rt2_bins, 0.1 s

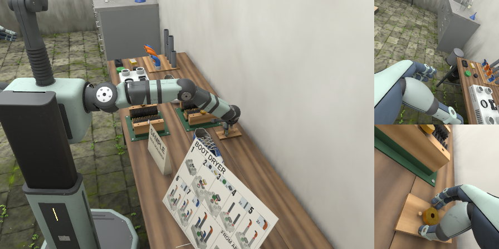R 310 -711 28, 0 0 -100, 100 -7 0, 44, tips 12 11 105, 20 68 105, 6 67 106, -8 34 56. L 479 311 450, 36 -84 -42, -77 -52 38, 81, tips 13 10 103, 18 -89 104, 3 -89 105, -11 -90 102. Base. Camera -941 -535 967, 81 1 -59, 2 -100 1

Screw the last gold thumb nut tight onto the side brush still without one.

0 128 128 128 128 128 128 152 128 129 128 128 128 128 128 127 128 128 128 128 128 128 128 128 128 128 0 128 128 128 128 128 128 128 128 128 128 128 128 128 128 128
